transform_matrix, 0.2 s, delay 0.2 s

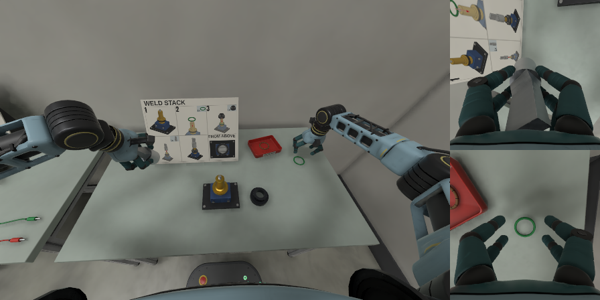R 586 -402 71, 15 -3 -99, -19 -98 0, 60, tips 19 -38 131, 19 38 131, -19 38 131, -19 -38 131. L 451 240 233, 44 -6 -90, -90 -5 -43, 29, tips 19 23 131, 19 -22 131, -19 -22 131, -19 23 131. Base. Camera 132 -4 607, 66 -3 -75, -5 -100 0
right matrix: 0.970 -0.190 0.153 0.586 -0.188 -0.982 -0.027 -0.402 0.155 -0.003 -0.988 0.071; gripper: 0.060; thumb: 0.019 -0.038 0.131; index: 0.019 0.038 0.131; middle: -0.019 0.038 0.131; ring: -0.019 -0.038 0.131
left matrix: 0.022 -0.900 0.435 0.451 -0.997 -0.054 -0.062 0.240 0.080 -0.433 -0.898 0.233; gripper: 0.029; thumb: 0.019 0.023 0.131; index: 0.019 -0.022 0.131; middle: -0.019 -0.022 0.131; ring: -0.019 0.023 0.131
base: 0.000 0.000 0.000

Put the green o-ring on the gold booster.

right matrix: 0.967 -0.203 0.154 0.585 -0.202 -0.979 -0.028 -0.403 0.156 -0.004 -0.988 0.058; gripper: 0.061; index: 0.019 0.038 0.130
left matrix: 0.022 -0.900 0.436 0.451 -0.997 -0.054 -0.063 0.240 0.081 -0.433 -0.898 0.235; gripper: 0.014; thumb: 0.017 -0.003 0.120; index: 0.020 0.018 0.107; middle: -0.018 0.016 0.109; ring: -0.018 -0.018 0.106
